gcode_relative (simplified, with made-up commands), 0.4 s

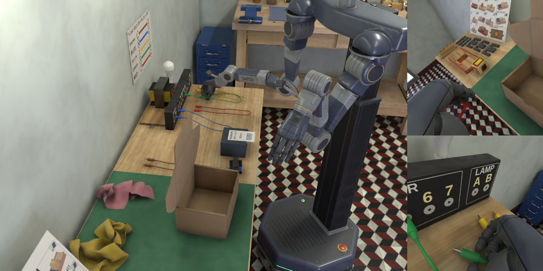R 366 -602 -4, 43 0 -90, 1 -100 0, 9, tips 17 30 106, 18 64 108, 6 43 74, -10 40 66, -21 39 59. L 448 303 305, 13 -17 -98, -78 -63 0, 96, tips 15 12 123, 21 -106 124, 4 -106 125, -13 -107 122, -28 -104 102. Base. Camera 1038 1193 1089, -29 -77 -57, -93 36 -1

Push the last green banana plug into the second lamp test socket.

T1 G91 G1 X0.0 Y0.0 Z0.0 A0.0 B0.0 C0.0 S2.4
T1 M100 (thumb) 0.4 4.1 -0.2
T1 M100 (index) 0.6 -4.3 0.0
